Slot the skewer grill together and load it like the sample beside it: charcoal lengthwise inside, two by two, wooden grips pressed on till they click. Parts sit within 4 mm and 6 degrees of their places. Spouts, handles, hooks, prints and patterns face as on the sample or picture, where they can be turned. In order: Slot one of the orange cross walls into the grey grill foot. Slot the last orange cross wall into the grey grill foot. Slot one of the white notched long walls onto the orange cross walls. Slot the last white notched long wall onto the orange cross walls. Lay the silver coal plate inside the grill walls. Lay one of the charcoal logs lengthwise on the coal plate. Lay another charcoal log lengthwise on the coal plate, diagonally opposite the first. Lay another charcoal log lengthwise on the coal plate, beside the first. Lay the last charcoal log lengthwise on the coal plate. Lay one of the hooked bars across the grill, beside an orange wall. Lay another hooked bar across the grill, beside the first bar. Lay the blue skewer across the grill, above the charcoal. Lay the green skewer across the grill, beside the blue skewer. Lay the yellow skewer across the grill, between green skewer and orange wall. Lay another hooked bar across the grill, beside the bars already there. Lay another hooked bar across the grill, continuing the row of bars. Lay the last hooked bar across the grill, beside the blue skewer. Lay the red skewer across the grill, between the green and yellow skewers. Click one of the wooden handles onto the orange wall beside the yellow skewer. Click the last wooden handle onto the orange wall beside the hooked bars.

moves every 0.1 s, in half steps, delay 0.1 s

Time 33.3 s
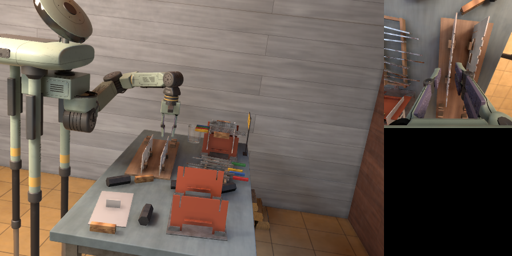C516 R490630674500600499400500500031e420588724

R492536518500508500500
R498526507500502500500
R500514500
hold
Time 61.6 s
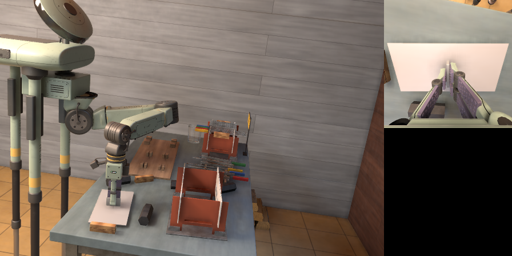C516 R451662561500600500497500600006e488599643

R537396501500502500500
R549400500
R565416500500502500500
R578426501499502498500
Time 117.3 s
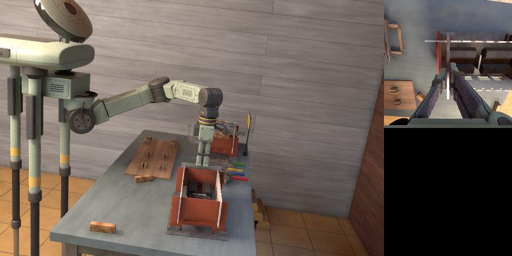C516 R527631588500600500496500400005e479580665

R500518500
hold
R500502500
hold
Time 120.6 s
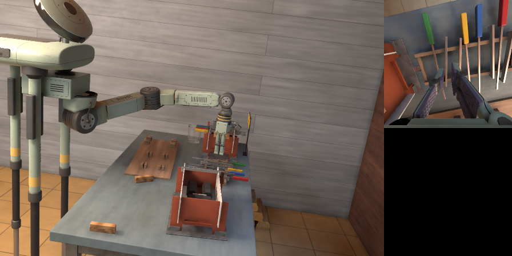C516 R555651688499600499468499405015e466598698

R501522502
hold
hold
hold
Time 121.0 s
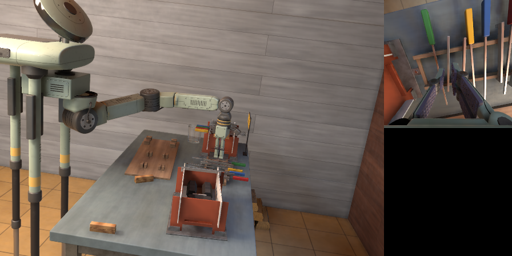C516 R556655688500600500468500405015e466600699

R500516500
R502534499
R502540499
R500530500500498500485
R500518500
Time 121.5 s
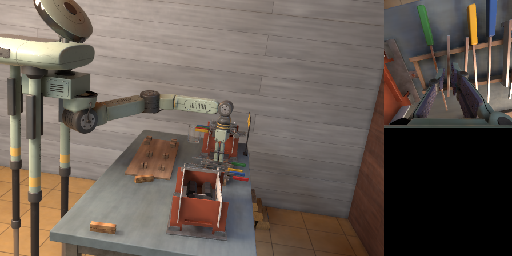C516 R556660688500600500468500405015e466603700

R500510500500500500500
hold
hold
R500490500
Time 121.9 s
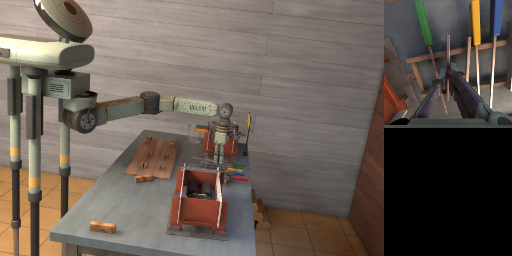C516 R556663688501600500468500405006e466604700

R499472496
R493450477500498500500
R486438454500496500500
R481444430500494500500
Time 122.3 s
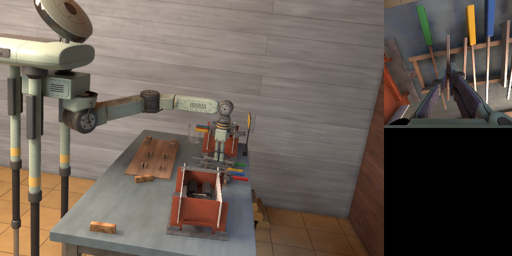C516 R555657686501600500469500405005e465601700

R478454412501494502500
R474462401499492503500
R472464397498492501500
R470468396498492501500
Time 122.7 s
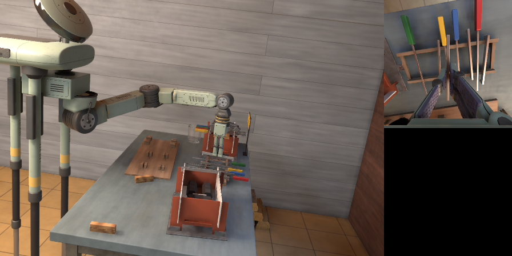C516 R551647669500600500473501404005e465594698

R472468397500492500500
R473468399500492500500
R472466397498492501500
R471468400498492501500
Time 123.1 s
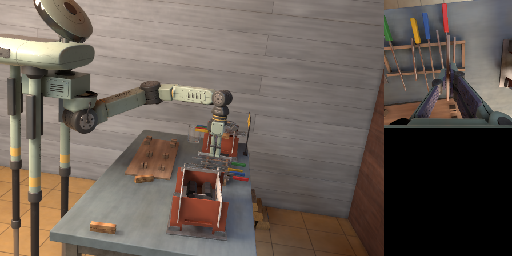C516 R545640647501600500479501402005e467589694

R473468399500492500500
R473468399500492500500
R472468397498492501500e524486452
R473468399498492501500
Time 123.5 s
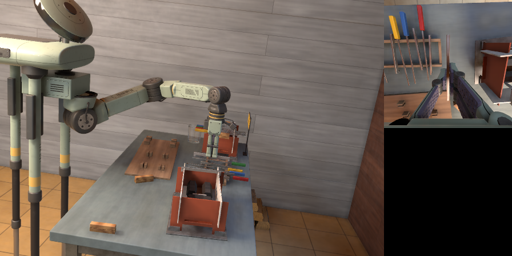C516 R539633626501600500485500401005e471584685

R472468397500492500500
R474468401500492500500
R471468400500492500500
R472474401498494501500
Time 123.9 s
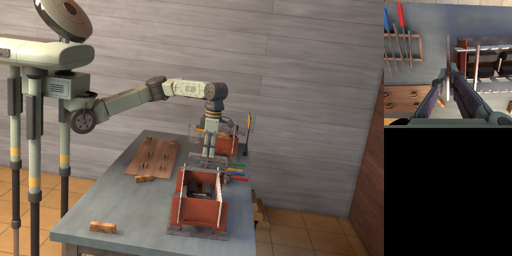C516 R533627604501600500491500400005e476580673

R476484406500494500500
R481506426
R486524448500496500500
R493530477
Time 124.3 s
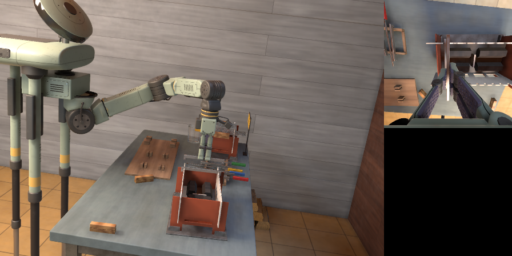C516 R527624585500600501495501400005e479578660

R498524494
R501514502
hold
hold
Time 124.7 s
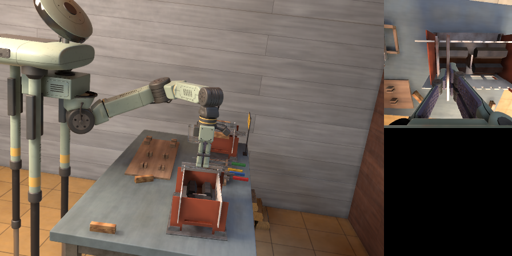C516 R527629582500600500496500400005e480580659

hold
R500510500
R500520500
R500524500
R500522500
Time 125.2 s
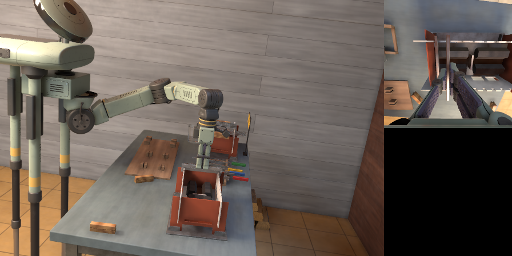C516 R527631582500600500496500400005e481581659

R500520500
R500518500
R498510501
hold
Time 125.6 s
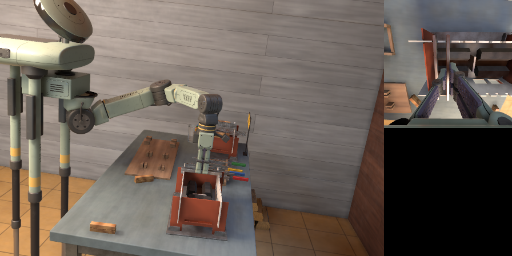C516 R527635582500600500496500400005e481582660

hold
hold
R500502500500500500510
R500502500500500500505
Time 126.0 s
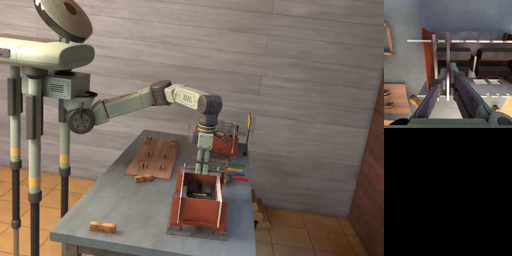C516 R527636582500600500496500400005e481582660

hold
hold
R500490500
R500474500
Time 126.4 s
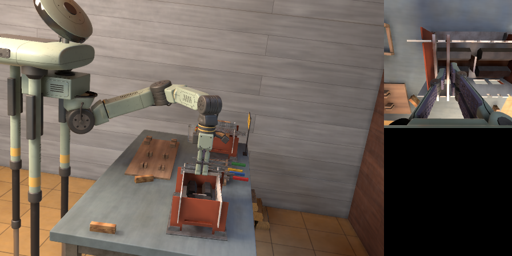C516 R527636582500600500496500400011e481583660

R506462515
R512458542500502500500
R522470573500502500512
R529492594500504500500
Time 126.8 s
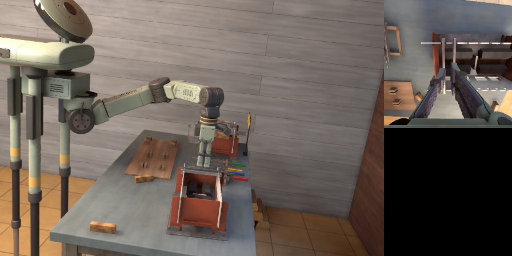C516 R528628588500600500495500400011e480580662

R530510602
R530518604501504502500
R530518604500504500500
R530518604500504500500
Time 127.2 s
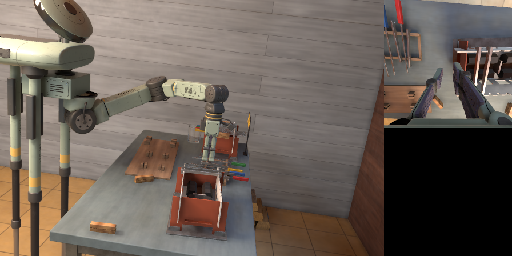C516 R535630609500600500493500400023e476581675

R530518602500504500500
R531518606500504500500
R530520602500504500500
R530520602502504499500
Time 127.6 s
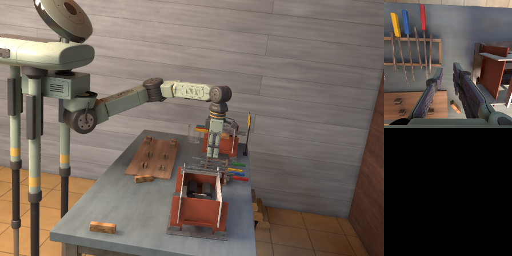C516 R541634632500600499490499401023e471585686

R529524600502506499500
R530530602
R528542592500504500500
R525556585
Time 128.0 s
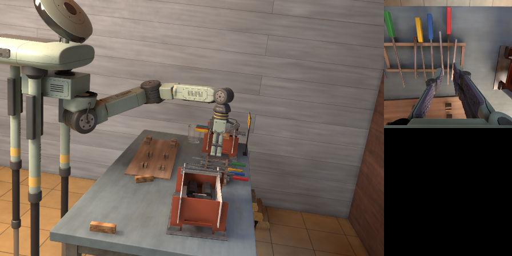C516 R547640653500600500486500401023e468589693

R518564562502504499500
R510564537
R505552513
R501538504
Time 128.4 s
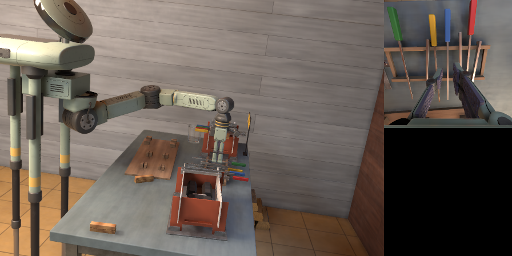C516 R551653664500600500484500401023e467596697

R500522500
hold
hold
hold
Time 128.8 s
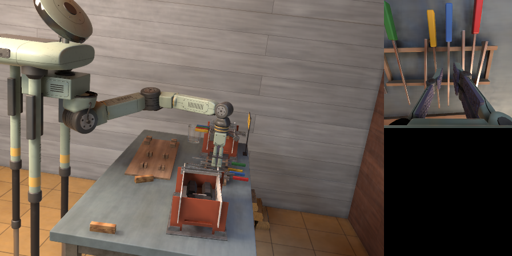C516 R551657664500600500484500401023e467598698

R500516500
R501534497
R501538497
R499528498500500500477
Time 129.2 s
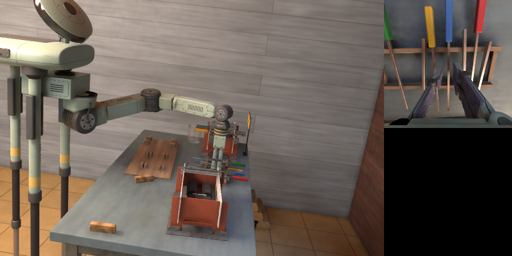C516 R551661664500600500484500401023e467600698

R500518500
R501510502
R500504500
hold
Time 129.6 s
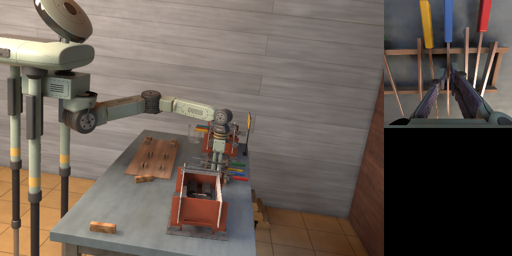C516 R551665664500600500484500401006e467602698

hold
hold
hold
hold
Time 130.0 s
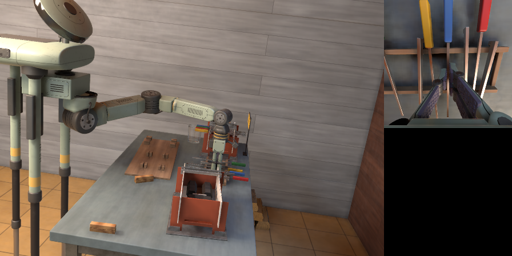C516 R551665664500600500484500401004e467602698

R500488500
R500472500500502500500
R499446496500516500500
R498424490498534501500
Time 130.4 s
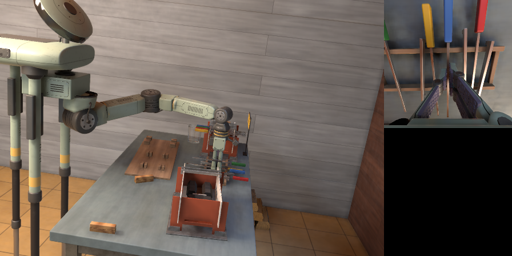C516 R551661664500600500483500402004e467601698

R494406474500554500500
R489406457500568500500
R484412438500576500500
R481424424501578502500
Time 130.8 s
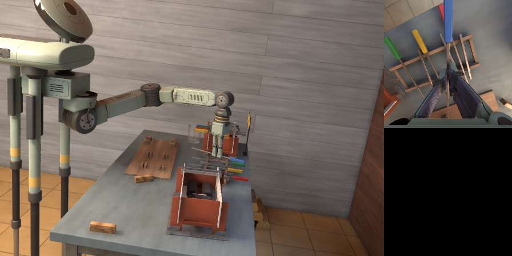C516 R549642657501600500444500417004e467593696

R478442412501578502500
R477454404500576500500
R475464400500576500500
R474472396498576501500
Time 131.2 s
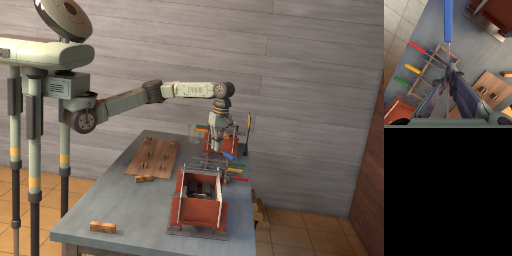C516 R544630638501600500408501460004e470587689

R473482394499576503500
R473488394500576500500
R473490394500576500500
R473490393500578500500
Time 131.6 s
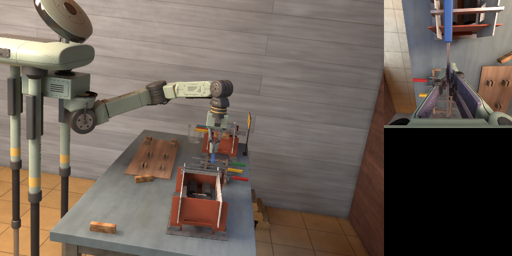C516 R539626616500600500401500515004e475586679

R474492392498578501500
R474494392498578501500
R473494393500576500500
R473492394500576500500
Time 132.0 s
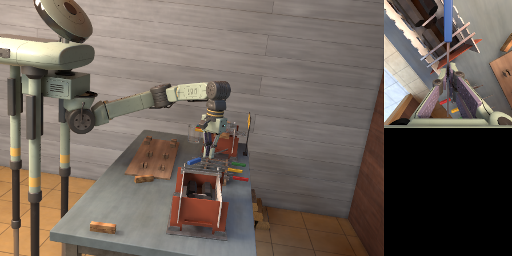C516 R533624593500600500425500567004e481587666

R473492393500576500500
R473494394498576501500
R473500394497574499500
R478508406499568498500
